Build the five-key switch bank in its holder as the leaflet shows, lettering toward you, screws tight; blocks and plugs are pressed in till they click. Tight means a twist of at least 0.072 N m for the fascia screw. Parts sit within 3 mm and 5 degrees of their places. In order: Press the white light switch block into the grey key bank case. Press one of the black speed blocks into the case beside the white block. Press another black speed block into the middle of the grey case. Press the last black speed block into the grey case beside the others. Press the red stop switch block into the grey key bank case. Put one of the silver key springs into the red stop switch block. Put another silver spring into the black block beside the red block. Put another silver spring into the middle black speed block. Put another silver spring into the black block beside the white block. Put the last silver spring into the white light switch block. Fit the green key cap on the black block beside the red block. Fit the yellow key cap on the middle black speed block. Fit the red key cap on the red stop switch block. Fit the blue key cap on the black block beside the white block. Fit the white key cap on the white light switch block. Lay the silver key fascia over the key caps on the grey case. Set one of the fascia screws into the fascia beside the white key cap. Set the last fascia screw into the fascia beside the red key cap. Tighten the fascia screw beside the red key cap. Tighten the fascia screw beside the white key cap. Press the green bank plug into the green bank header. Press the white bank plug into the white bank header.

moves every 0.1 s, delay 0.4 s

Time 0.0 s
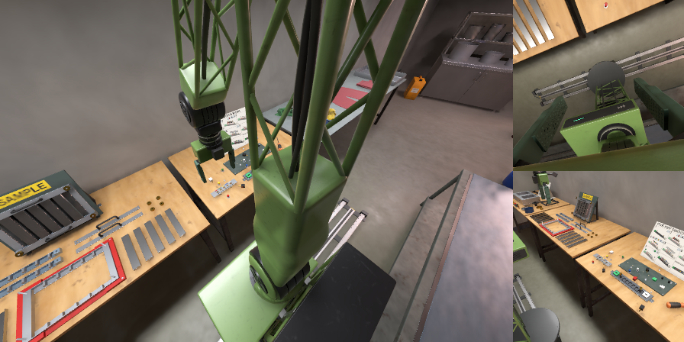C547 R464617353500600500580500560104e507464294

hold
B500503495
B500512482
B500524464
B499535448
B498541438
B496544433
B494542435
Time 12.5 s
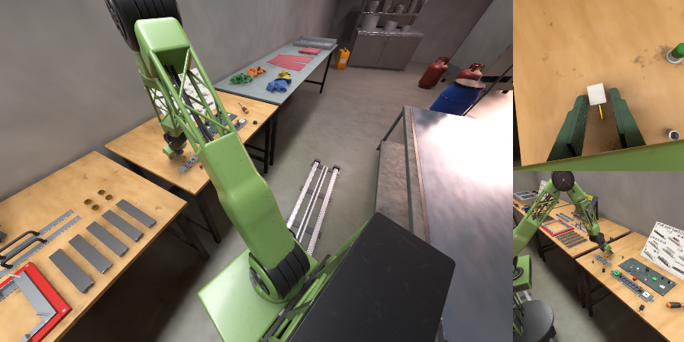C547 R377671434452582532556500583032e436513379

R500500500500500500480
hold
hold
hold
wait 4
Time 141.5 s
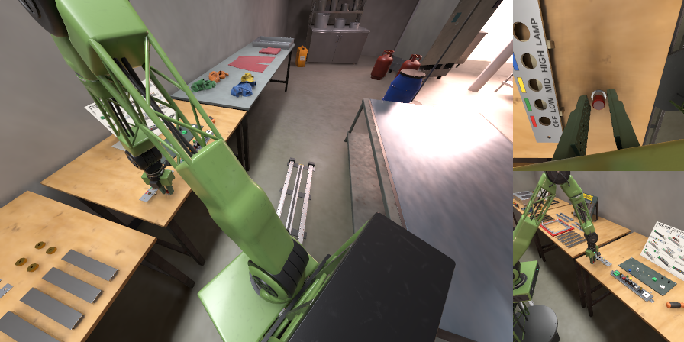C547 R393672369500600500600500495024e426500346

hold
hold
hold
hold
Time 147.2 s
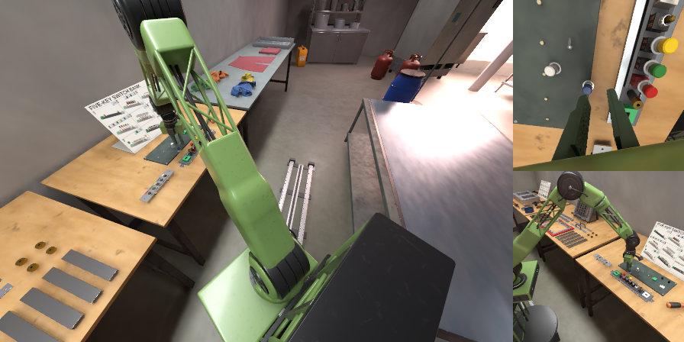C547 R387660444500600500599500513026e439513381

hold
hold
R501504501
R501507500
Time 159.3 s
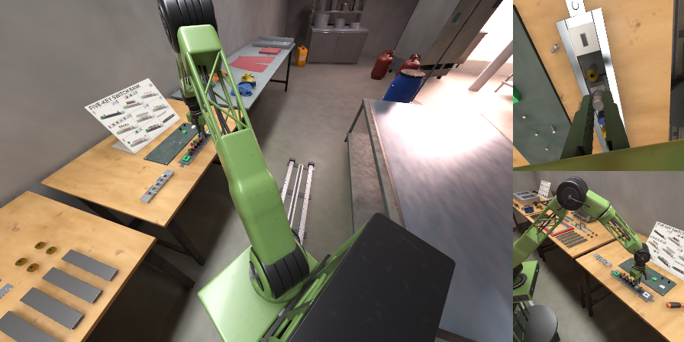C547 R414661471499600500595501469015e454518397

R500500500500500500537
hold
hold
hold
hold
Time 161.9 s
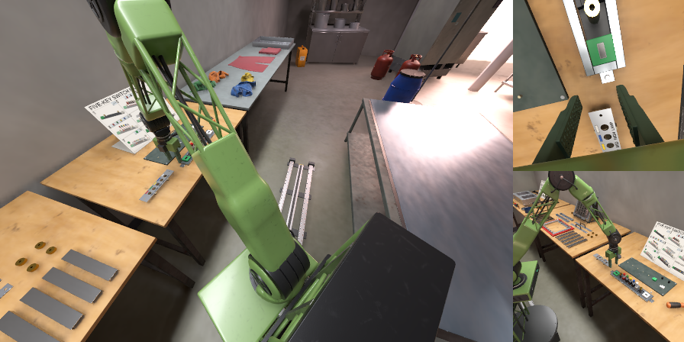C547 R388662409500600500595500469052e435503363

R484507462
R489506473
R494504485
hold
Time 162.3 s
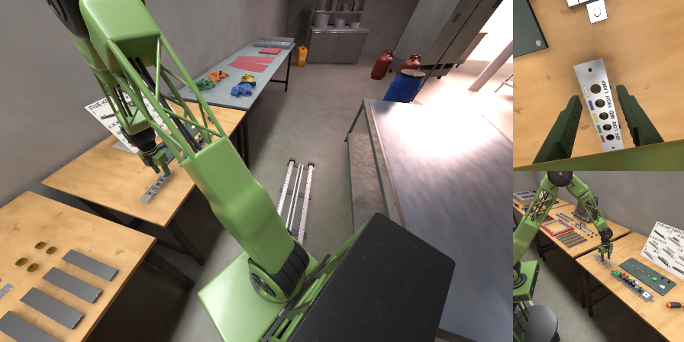C547 R381664391500600500595500469052e429502354

hold
hold
R500503500
R500506500
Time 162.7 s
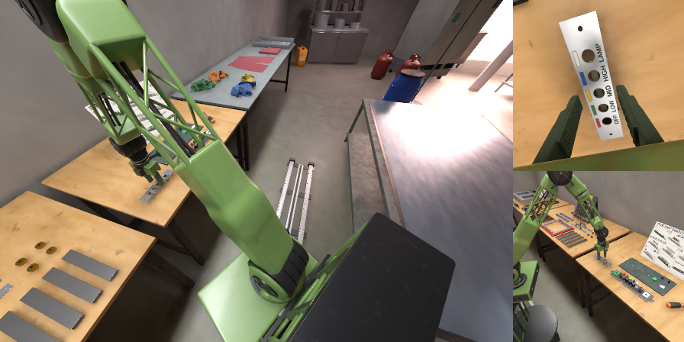C547 R377666380500600500595500469052e424502348

R500509500
R501510500
R501509500
R500506500
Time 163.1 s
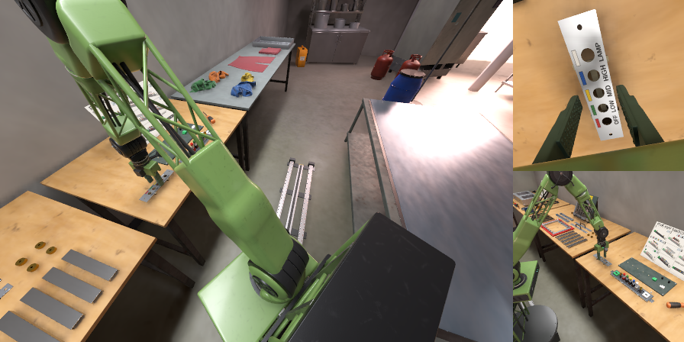C547 R377667380500600500595500469052e423503348

R500502500
hold
hold
R500500500500500500483
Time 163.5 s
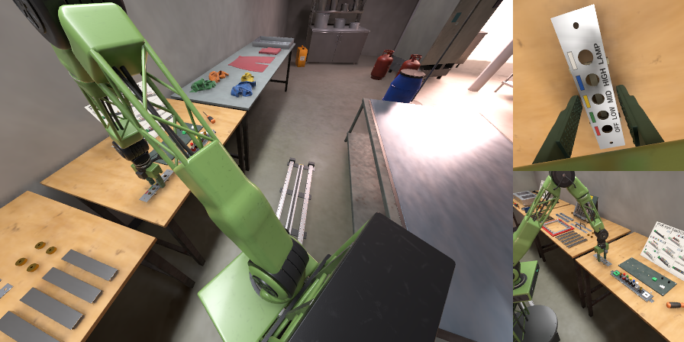C547 R377671380500600500595500469052e421505349

hold
hold
hold
hold
hold
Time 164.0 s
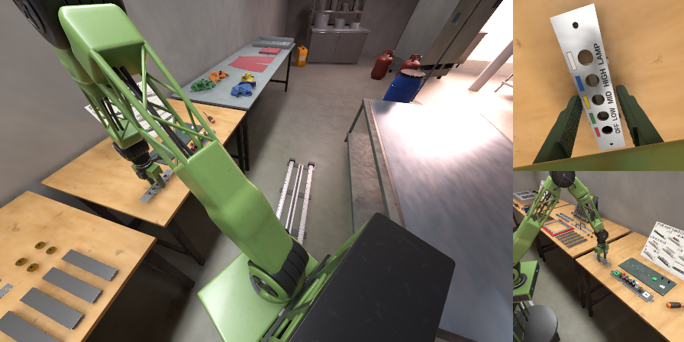C547 R377671380500600500595500469048e421505350

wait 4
R501498502
R502494505
R506487514
R511481526
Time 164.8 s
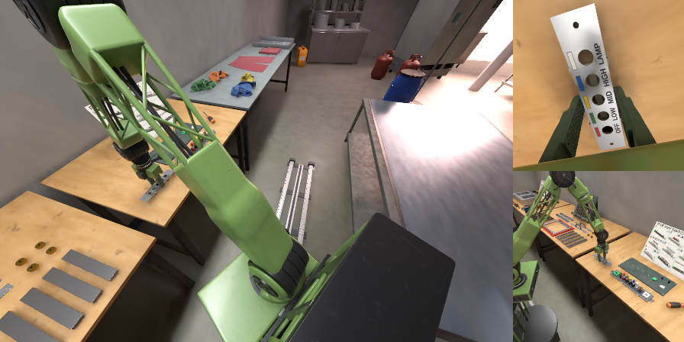C547 R377671380500600500595500469043e421505350

R516479538
R519481546
R521484550
R522485551
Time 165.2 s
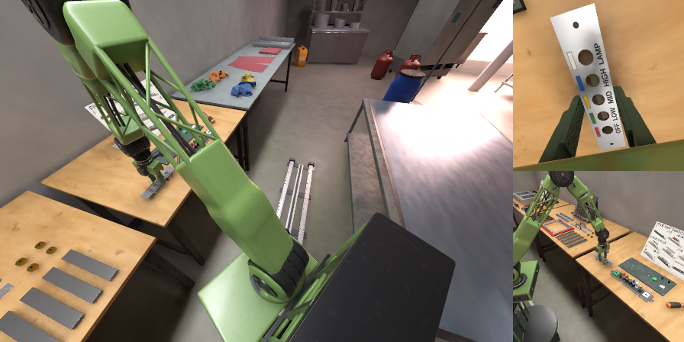C547 R379667385500600500595500470043e424504350

R522487551
R522489552
R522493552
R522497552
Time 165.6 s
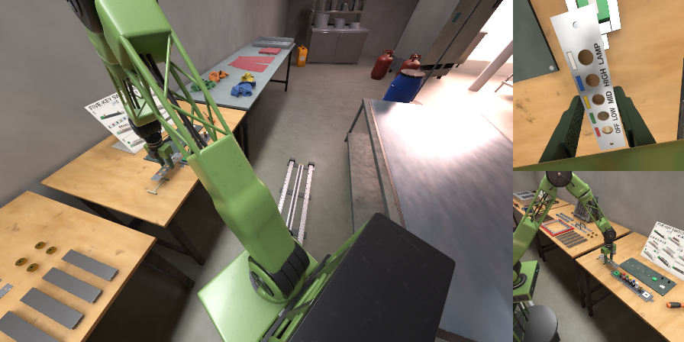C547 R387660404500600499595500469043e434501358

R522499552
R522499553
R521500551
R520503547
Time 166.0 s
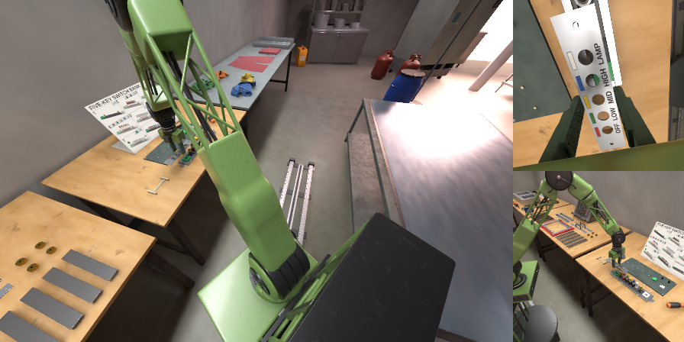C547 R397656426500600499595500469043e443502368

R516503537
R510503524
R505503512
hold
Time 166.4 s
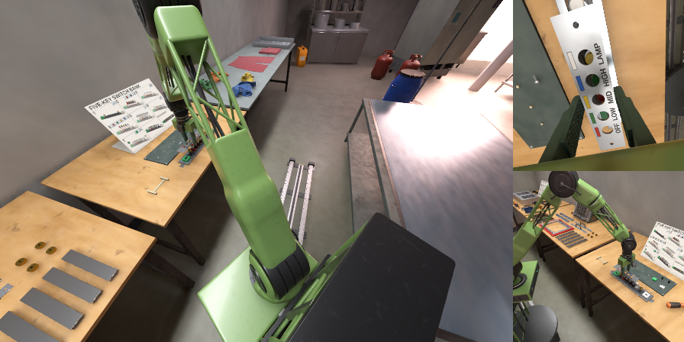C547 R406656448500600499595500469043e449507381

R500500501
hold
hold
R500500499
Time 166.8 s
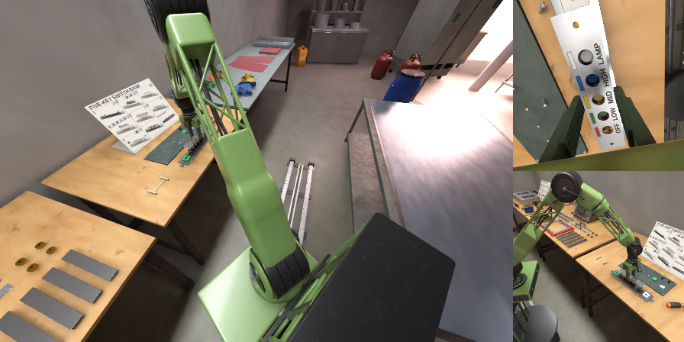C547 R410657457500600500595500469043e452511387

R500501500
R500503500
R500505500
R500506500
R500506500
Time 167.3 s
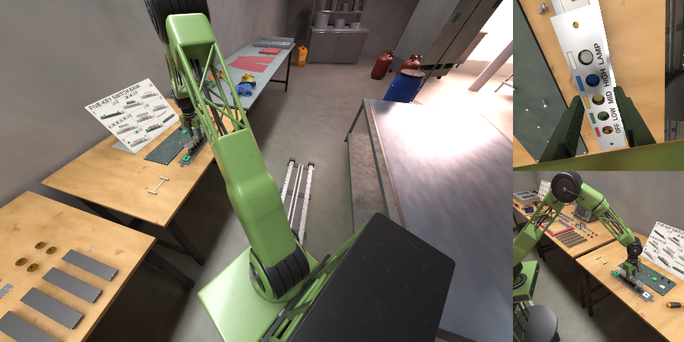C547 R410657457500600500595500469043e452511388

R500505500
R500505500
R500506500
R500506500
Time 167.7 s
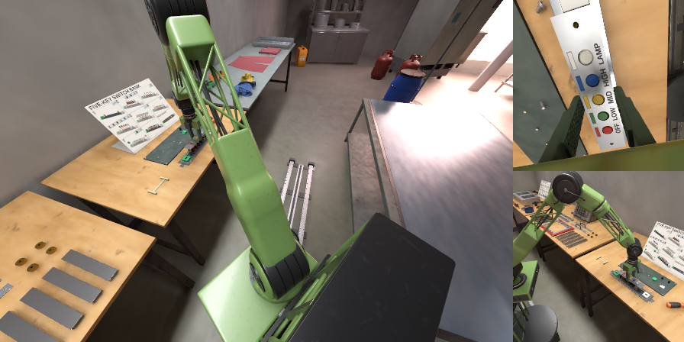C547 R410659457500600500595500469043e451512388

R500504500
R500503500
hold
hold
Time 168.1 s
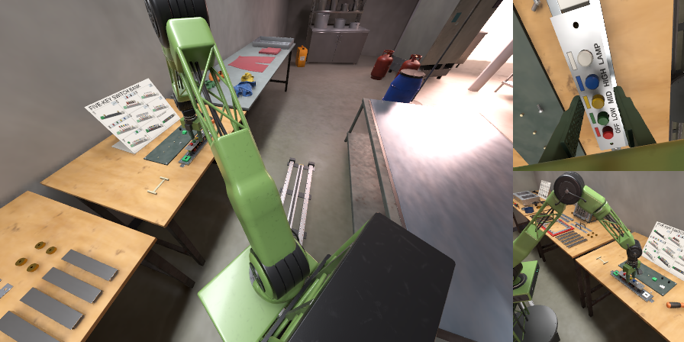C547 R410662457500600500595500469043e451514390

R500500500500500500510
R500500500500500500508
hold
hold
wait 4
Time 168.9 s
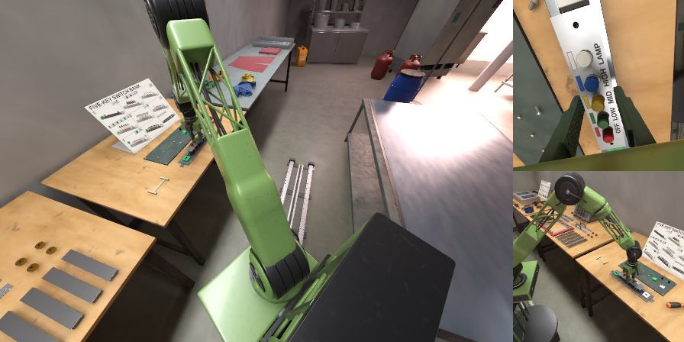C547 R410663457500600500595500469043e450514390

hold
R499497500500499500500
R499493500500498500500
R498488501500493497500
R496486501500485494500
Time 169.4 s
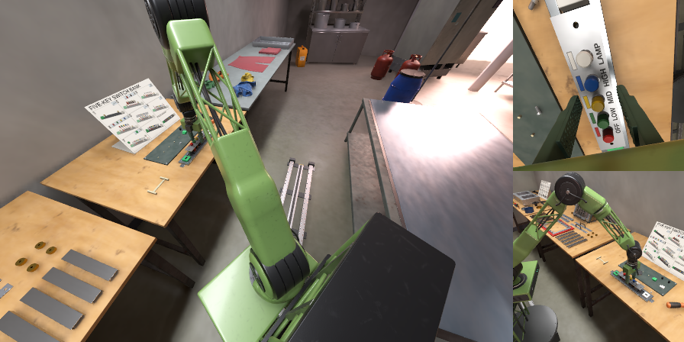C547 R410663457500600500595500469052e450514390

R493488502500476490500
R492491503500470487500
R491496503500467486500
R490499503500466485500
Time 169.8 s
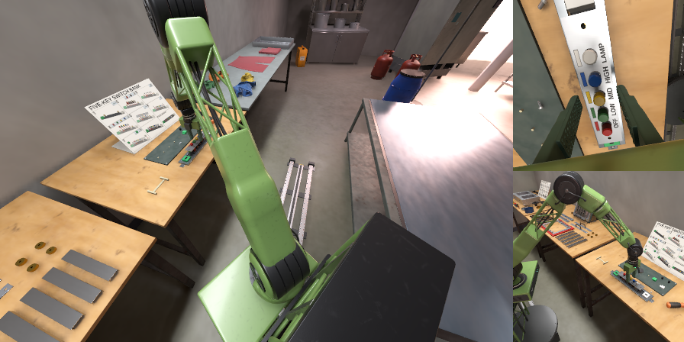C547 R409659458503600500597497477052e450513389

R490501503500466485500
R489503504500466484500
R490504503499466484500
R489504504499466484500
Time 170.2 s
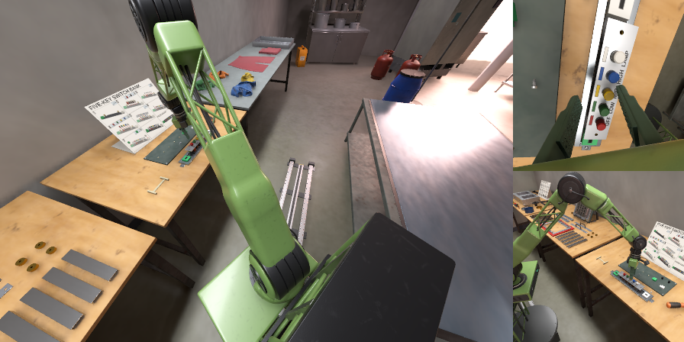C547 R406656459520598505596480521052e443515386

R489503504499466483500
R489504504499466483500
R489505503499467482500
R489503504499467482500
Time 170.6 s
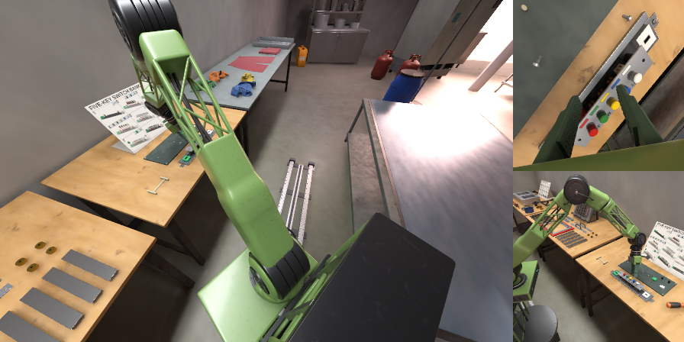C547 R401657460536591518566461564052e433519384

R488503504499468482500
R489503504499468481500
R488504504499468481500
R487503504500468481500
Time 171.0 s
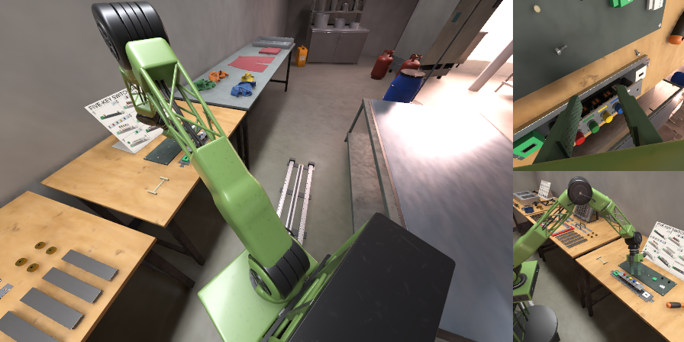C547 R397659462545581537516452586052e424523381

R487503504500468480500
R487503504501468479500
R487504504501469479500
R486503503502469479500
